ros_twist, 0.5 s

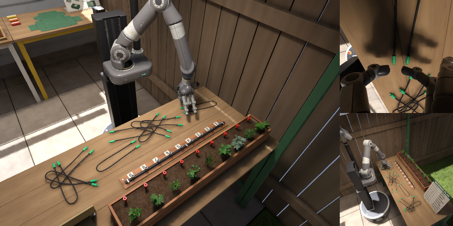R 385 280 872, 7 -8 -99, 98 -15 8, 26, tips 0 -27 158, 30 120 161, 0 22 160, -30 120 161. Base. Camera 1258 -405 1873, -59 39 -70, 52 85 4

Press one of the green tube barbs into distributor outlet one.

twist: {linear: {x: -0.003, y: 0.015, z: -0.017}, angular: {x: -0.02, y: -0.01, z: -0.06}}
gripper: {position: 0.024}
thumb: {thumb_x: 0.000, thumb_y: 0.005, thumb_z: 0.002}
index: {index_x: 0.000, index_y: 0.001, index_z: 0.000}
middle: {middle_x: 0.000, middle_y: 0.004, middle_z: 0.001}
ring: {ring_x: 0.000, ring_y: 0.001, ring_z: 0.000}
cmd_vel: {linear: {x: 0.000, y: 0.000}, angular: {z: 0.000}}
